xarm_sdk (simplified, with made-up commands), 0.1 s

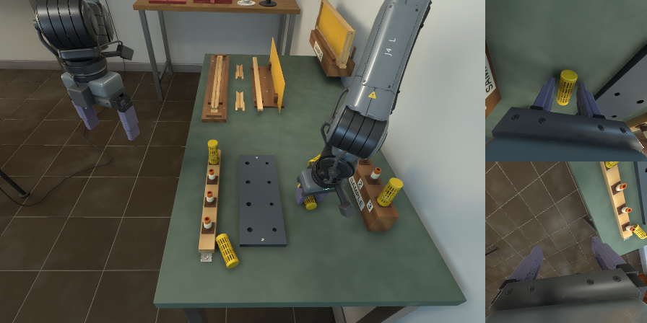R 391 36 221, 0 0 -100, 0 100 0, 94. L 274 487 24, -23 -13 -97, 50 -87 0, 43. Base. Camera 732 436 576, -67 -20 -71, -31 95 3
right.set_servo_cartesian([391.4, 36.4, 220.9, -180.0, 0.0, 180.0])
right.set_gripper_position(850)
left.set_servo_cartesian([274.2, 486.9, 24.3, -179.7, 15.2, 29.9])
left.set_gripper_position(389)
base.move(0.0, 0.0, 0.0)

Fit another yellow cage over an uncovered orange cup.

right.set_servo_cartesian([391.5, 36.4, 220.9, -180.0, 0.0, 180.0])
left.set_servo_cartesian([274.2, 486.9, 19.3, -179.7, 15.2, 29.9])
left.set_gripper_position(28)
base.move(-0.2, 0.1, 0.0)
